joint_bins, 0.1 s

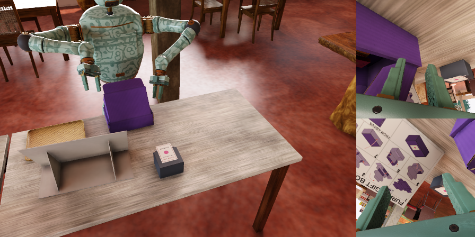R joints 119 48 -105 123 80 -88 61, 559 -195 278, 72 -3 -70, -51 67 -55, 75. L joints 112 47 -127 121 49 -44 60, 525 147 127, 56 -35 -75, 74 62 26, 30. Torso joints 287. Base. Camera 1775 -197 1020, -72 28 -63, 35 94 1

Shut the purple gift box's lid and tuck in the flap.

136 109 129 122 147 118 121 174 135 121 123 115 175 140 72 162 128 128 128 128
